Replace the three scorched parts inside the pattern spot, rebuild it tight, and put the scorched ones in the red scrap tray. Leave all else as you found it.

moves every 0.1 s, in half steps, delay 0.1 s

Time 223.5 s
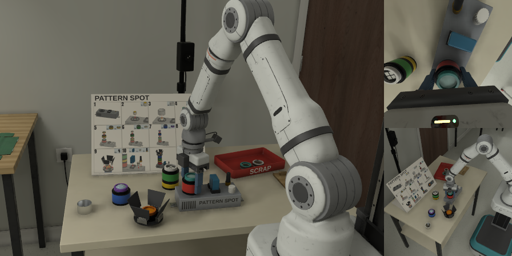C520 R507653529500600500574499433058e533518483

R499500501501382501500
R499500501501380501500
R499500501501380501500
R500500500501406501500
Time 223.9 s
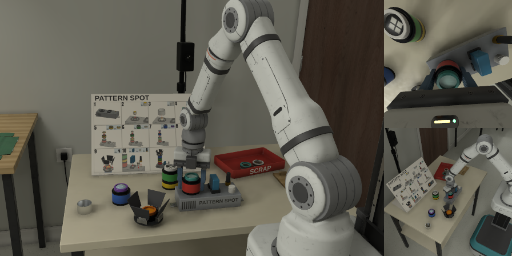C520 R506653529500600500599500511058e533518483

R500500500501452501500
hold
hold
R500500500500500500510
R500500500500500500508
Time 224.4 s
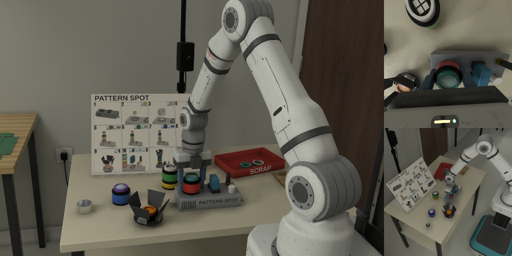C520 R506653529500600500595500531058e533518483

hold
hold
R500500500501508501500
R500500500501542501500
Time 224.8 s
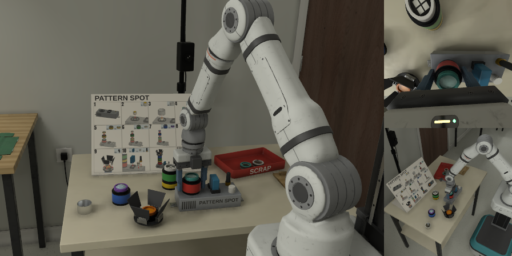C520 R506653529500600500595500531066e533518483

R500498500500582500500
R500498500499604501500
R499500501499608501500
R500500500500608500500
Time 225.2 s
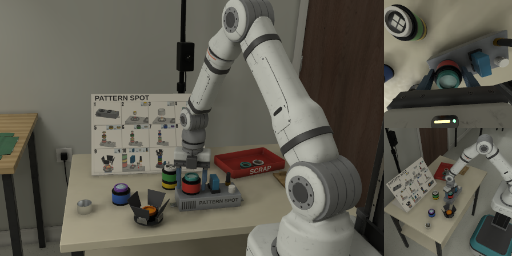C520 R506653529500600500597500475066e534518483

R500500500500600500500
R500500500500566500500
R500500500
hold
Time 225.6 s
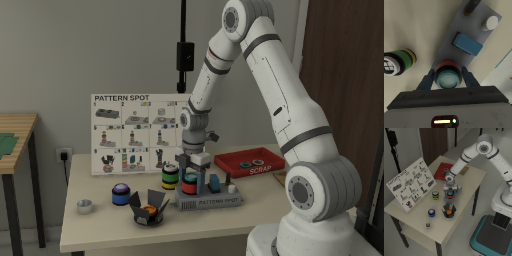C520 R506653529500600500567500426066e533518483

hold
R500500500500500500460
R500500500500500500460
R500500500500500500460
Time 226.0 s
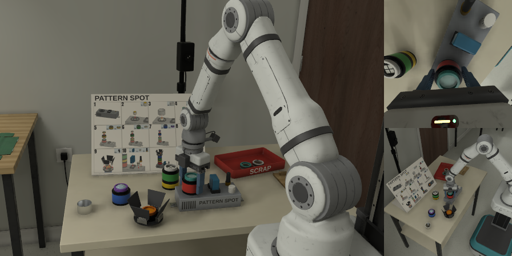C520 R506653529500600500567500426062e533518483

R500498500500500500460
R499498501500500500490
R499498501500500500490
R499498501500476500490
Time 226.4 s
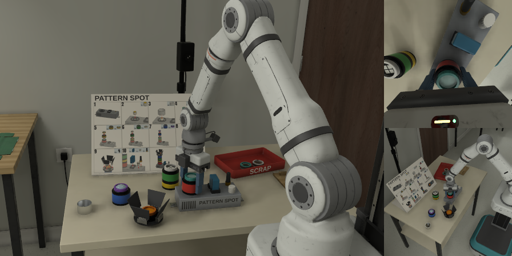C520 R506653529500600500567500426058e533518483

R499496501500436500500
R499496501500404500500
R499496501500394500500
R499496501500392500500
